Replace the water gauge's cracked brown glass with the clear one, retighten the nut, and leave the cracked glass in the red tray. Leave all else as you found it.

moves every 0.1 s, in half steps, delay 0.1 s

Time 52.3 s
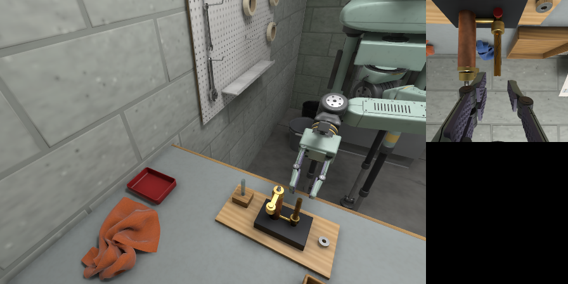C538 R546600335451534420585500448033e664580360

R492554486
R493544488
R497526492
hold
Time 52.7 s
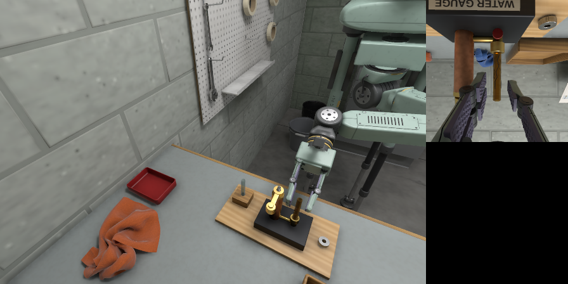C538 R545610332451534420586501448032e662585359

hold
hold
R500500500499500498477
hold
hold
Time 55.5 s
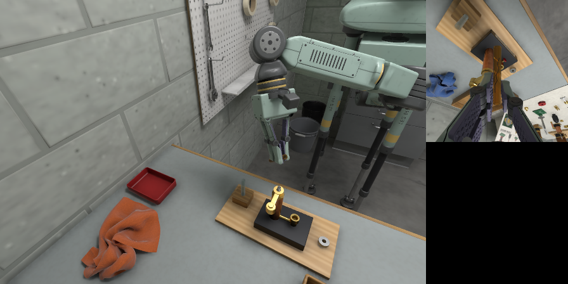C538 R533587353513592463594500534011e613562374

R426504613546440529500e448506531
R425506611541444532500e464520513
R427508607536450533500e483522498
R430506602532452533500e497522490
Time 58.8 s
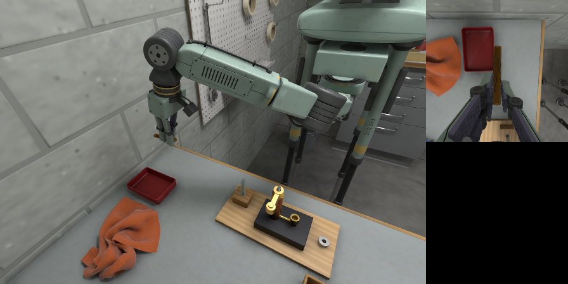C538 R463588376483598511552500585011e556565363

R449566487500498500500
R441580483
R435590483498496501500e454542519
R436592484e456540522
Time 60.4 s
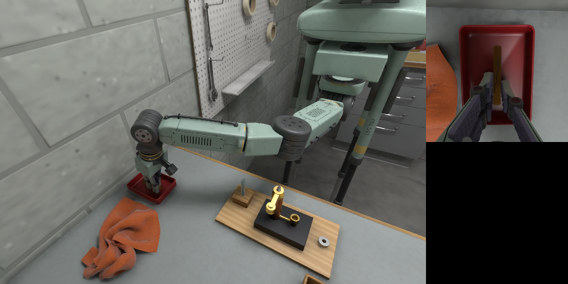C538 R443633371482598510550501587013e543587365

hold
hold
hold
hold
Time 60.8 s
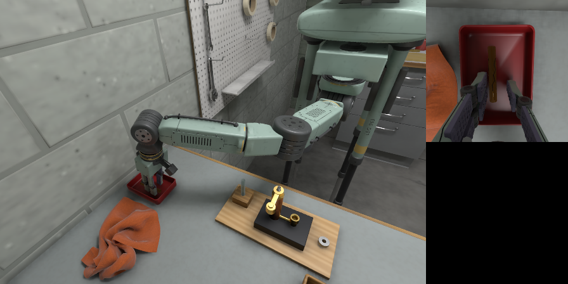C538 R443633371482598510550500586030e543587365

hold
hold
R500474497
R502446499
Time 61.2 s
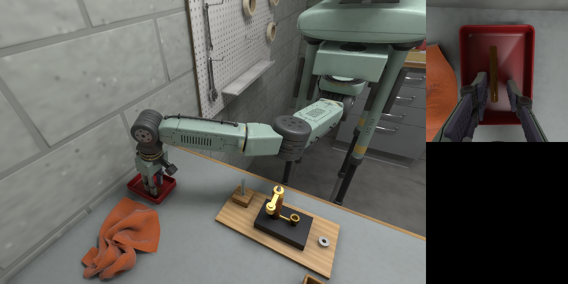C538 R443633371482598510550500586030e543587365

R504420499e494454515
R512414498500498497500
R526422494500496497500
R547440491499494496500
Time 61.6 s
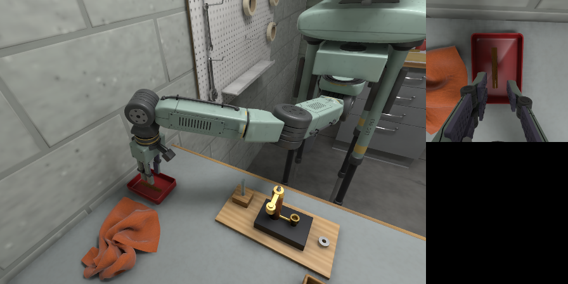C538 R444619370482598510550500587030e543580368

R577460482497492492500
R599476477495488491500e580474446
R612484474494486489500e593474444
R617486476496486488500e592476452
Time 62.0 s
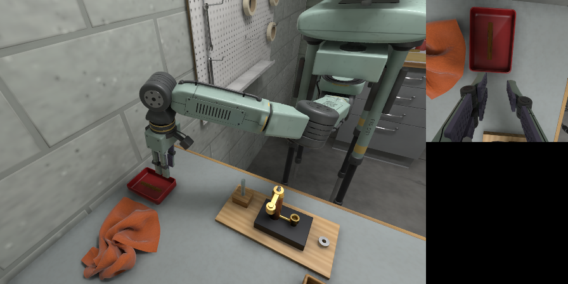C538 R461609367486599506543501590030e554574361

R618484475497486487500e593480459
R618486475497486487500e591482466
R618488475497488487500e590484472
R618492475498490488500e595488475
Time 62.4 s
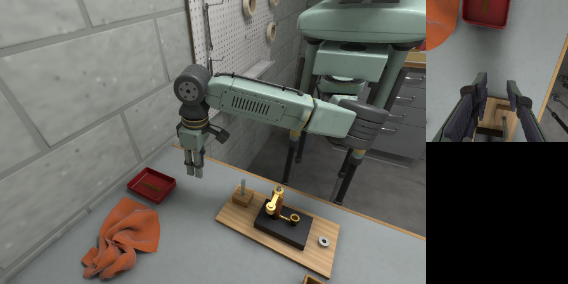C538 R485606362493600502534501594030e573570352

R618498475500490490500e599496477
R607504476499492493500e592500483
R585508481e575502489
R560508488501498494500
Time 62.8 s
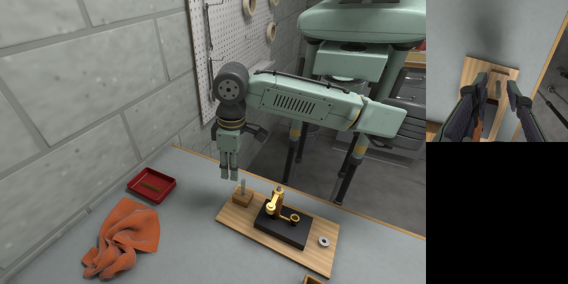C538 R508606357498600500528501596030e593568347

R531504493
R512502498
hold
R500502500500500500500
hold
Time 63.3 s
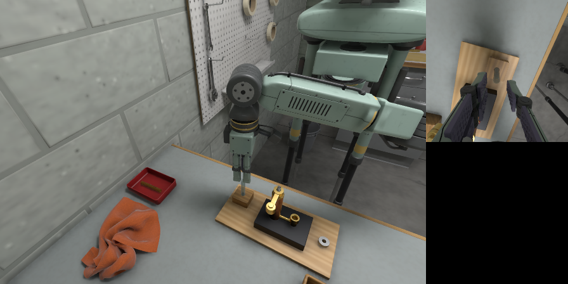C538 R513606356500600500528500596030e600569346

R500504500
R500524500
R500548500
R502558499
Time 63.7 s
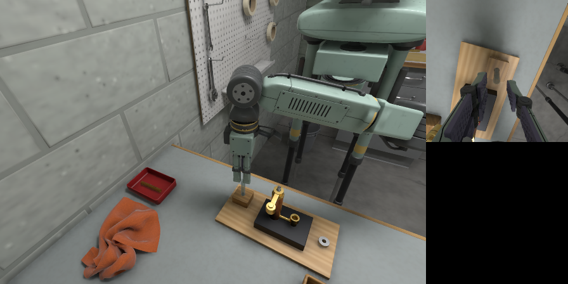C538 R513608356500600500528500596030e600570346

R502548499e508520494
R500530500
hold
hold
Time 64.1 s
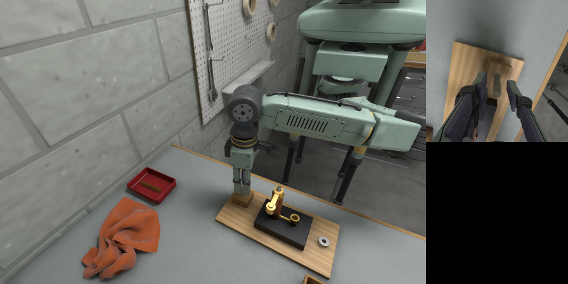C538 R514618356500600500528500596030e602574344

hold
R500500500500500500477
hold
hold
hold
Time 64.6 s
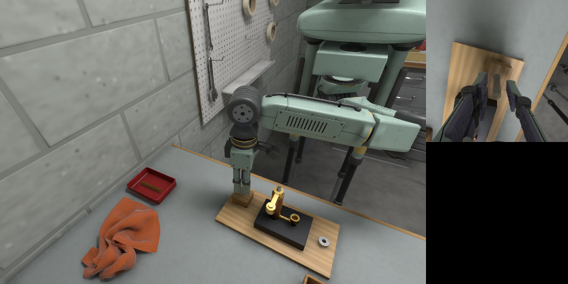C538 R514618356500600500528500596026e602574344

hold
hold
hold
hold
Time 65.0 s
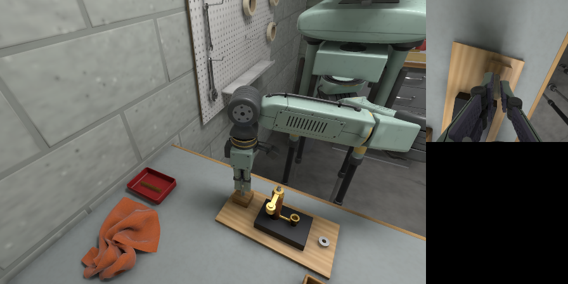C538 R514618356500600500528500596010e602574344

hold
hold
R500476500
R502452499
R504440499
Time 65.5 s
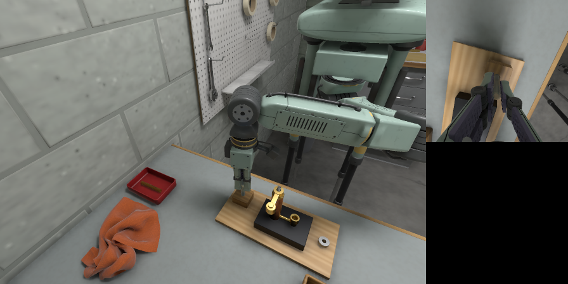C538 R514617356500600500528500596009e601574344

R513444497e507470509
R536452497
R562462491
R588468486
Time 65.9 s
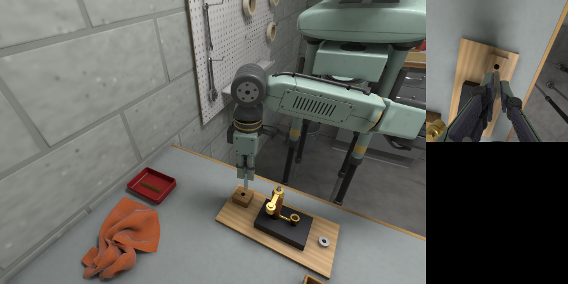C538 R517605355500600500528500596009e604568346

R605470475e597502510
R609478457e602502516
R596488441e595486526
R573498431e570488524
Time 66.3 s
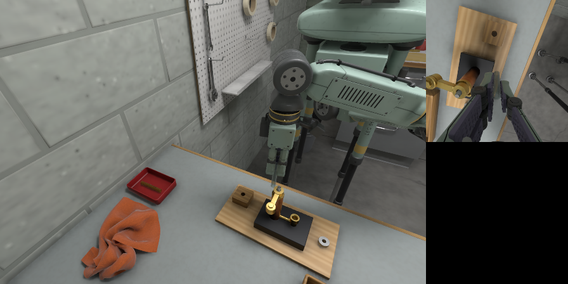C538 R536599350499600500528501596009e622569348

R544502434e536498513
R510508436e499510496
R484510438e476508489
R478518456
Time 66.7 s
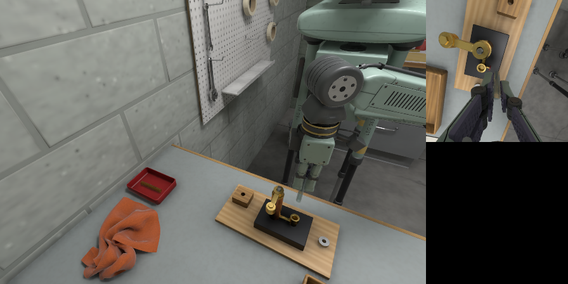C538 R547600337500600500528500596009e631568351

R484522474
R493516491
hold
hold
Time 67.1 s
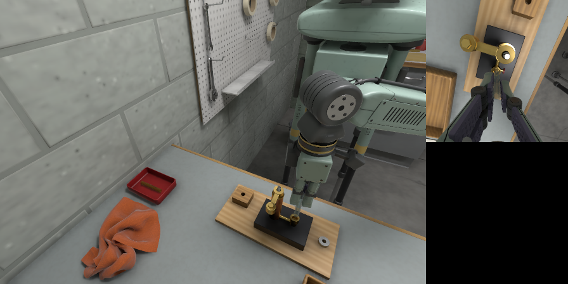C538 R544603330500600500528500596009e627570349

hold
hold
R499502498
R499506498
R499510498
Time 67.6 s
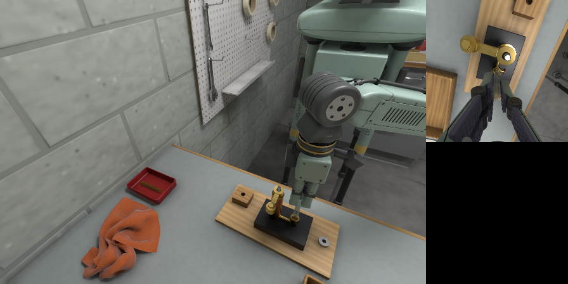C538 R543603330500600500528500596009e627570349

R500510500
R500510500
R500512500
R500512500
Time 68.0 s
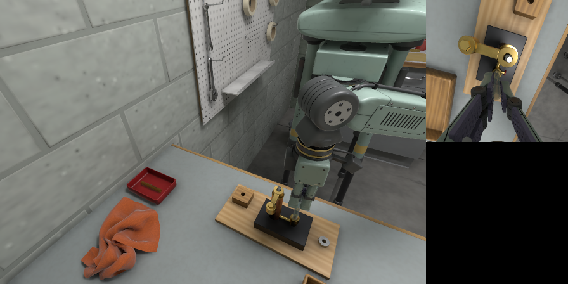C538 R543606330500600500528500596009e627571348

R500510500
R500510500
R500510500
R502508499
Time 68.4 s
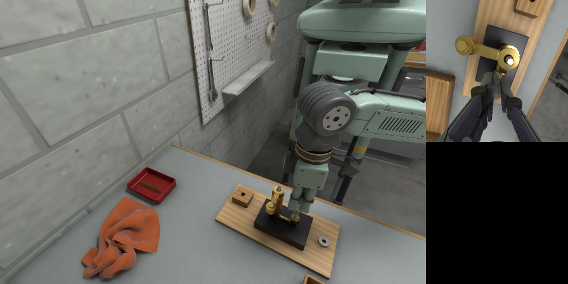C538 R543608330500600500528500596009e628573348

hold
R500502500
hold
R500502500500500500525
hold
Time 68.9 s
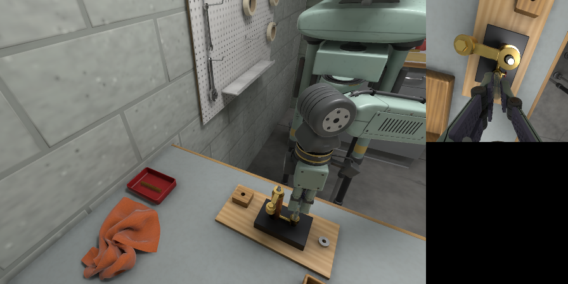C538 R543608330500600500528500596009e628573348

hold
hold
hold
hold
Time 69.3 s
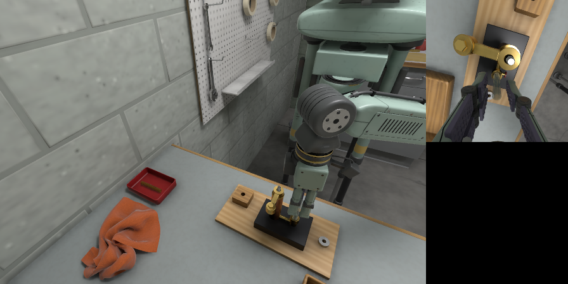C538 R543609330500600500528500596033e628573348

hold
hold
hold
R500476500e497482505
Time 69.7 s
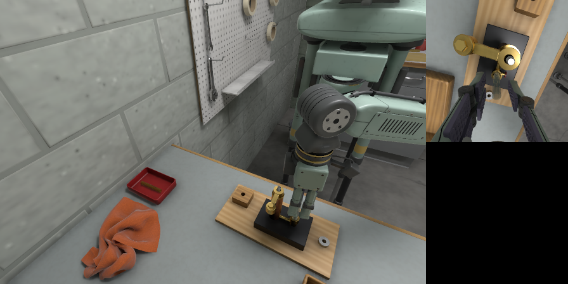C538 R543608330500600500528500596034e628573348

R500450500e492470509
R498432501e485464510
R498432501500496500500e485466510
R494448502499484498500e482466509
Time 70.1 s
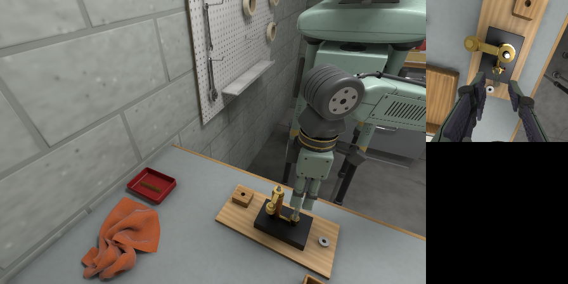C538 R543598330500600500528500596034e627569349

R491472505499468496500e482470509
R483488508499444493500e475466510
R479496512501422492500e469462512
R474498516503408490500e464460513
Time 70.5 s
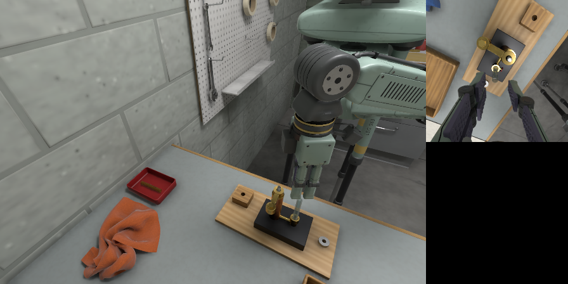C538 R541593331503600500498500600034e623562351

R471498515504402489500e460462514
R470496517505402491500e457486501
R473498514505408491500e465502495
R479498512505426493500e478500497
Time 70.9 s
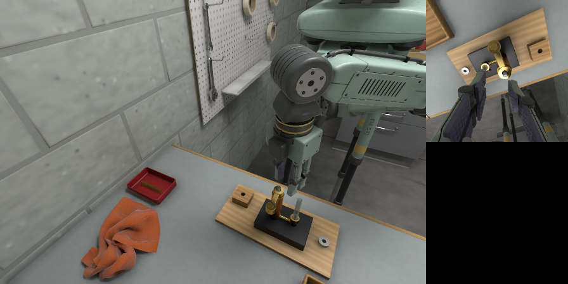C538 R535592335508599507436500577034e615555353

R486498508505448496500e487492503
R492500506502474499500
R497500502500490500500
hold
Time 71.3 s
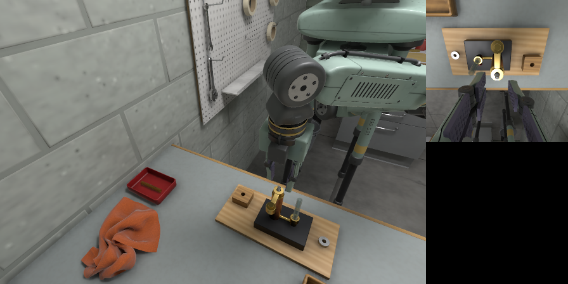C538 R532592336508599512415500552034e611555353

hold
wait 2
R499524498
R499546498
R502554499
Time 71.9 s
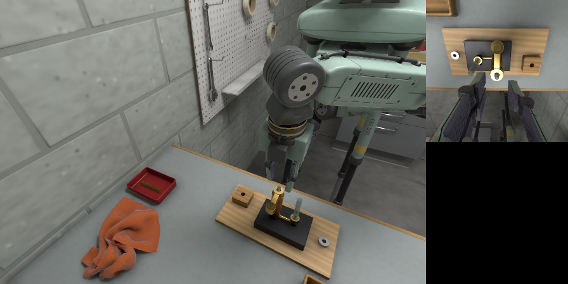C538 R532593336508599512415500552034e611555353

R502544499
R501524502
R500510500
hold
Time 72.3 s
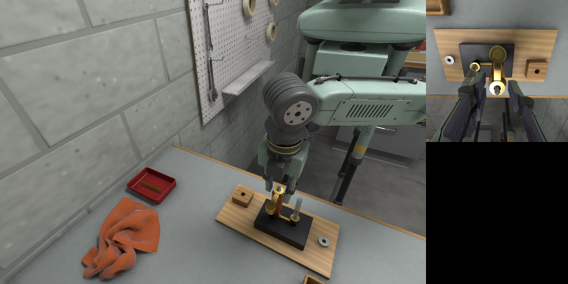C538 R532602336508599512415500552034e613560351

hold
R500500500501502502480
hold
R500500500500500500500
Re501492504
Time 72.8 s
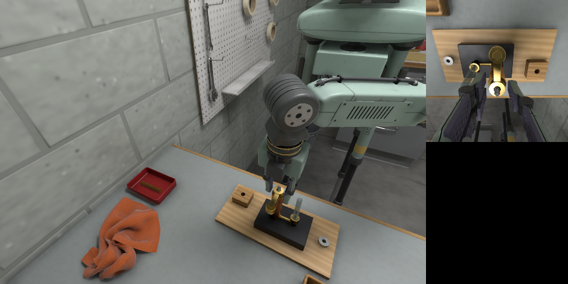C538 R532602336507599513415499553031e613560350

hold
hold
hold
hold
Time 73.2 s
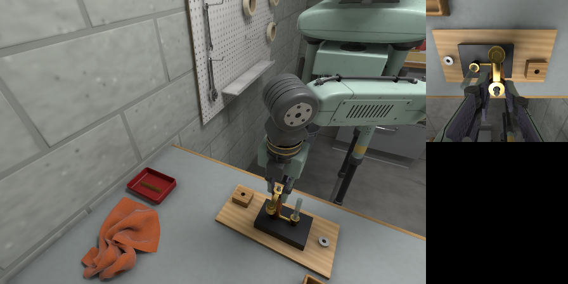C538 R532602336507599512415500553023e613559351

hold
hold
R501496502491500505500e513508497
R502490503485498510500e526514497
R502484503483486511500e531502503
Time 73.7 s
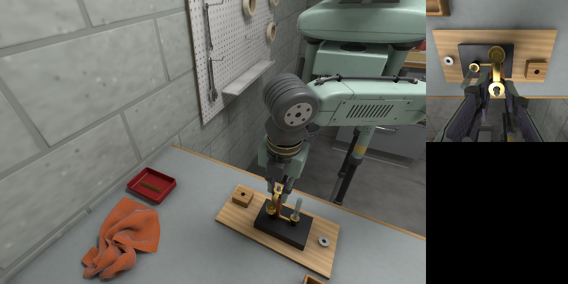C538 R532602336506599510415500553022e614560351

R501484502485468507500e523494507
R501488502490438503500e510498503
R500494500496410501500e504500502
R500498500500392500500e500500500
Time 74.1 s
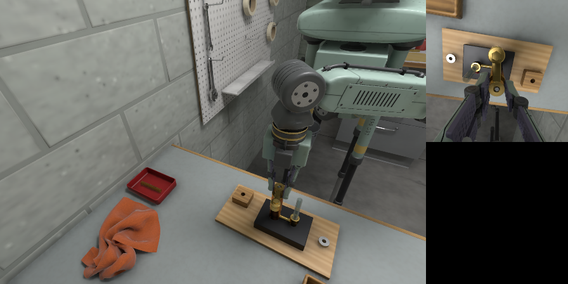C538 R533600337500600500405500532022e619560351

R500498500502382499500e498504497
R500498500500384500500e500500500
R500500500500386500500e500500500
R500500500500402500500e502502499
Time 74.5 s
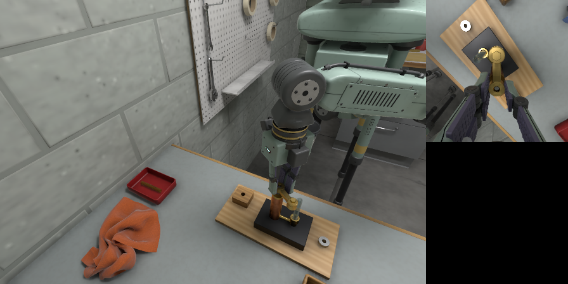C538 R532599336500600500410500456022e619560351

R500500500500424500500
R500500500500456500500
hold
hold
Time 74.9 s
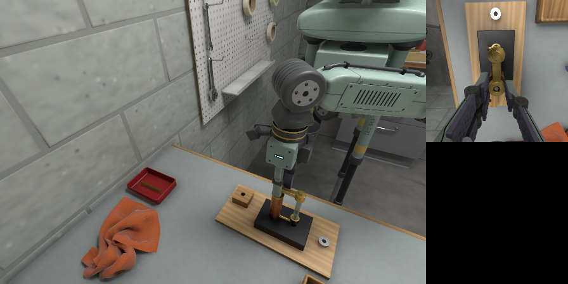C538 R533599336500600500447500415022e619560351

hold
hold
hold
R501498502
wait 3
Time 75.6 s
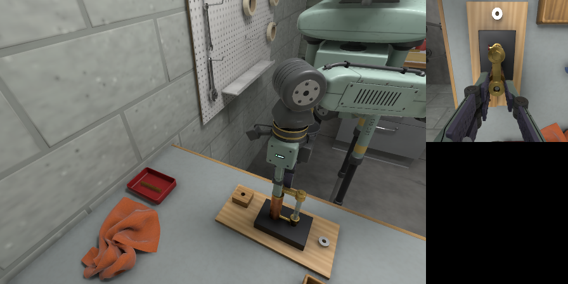C538 R533599337500600500447500415022e619559352

hold
R500500500
R500502500
R500508500
R500510500
R500510500
R500510500
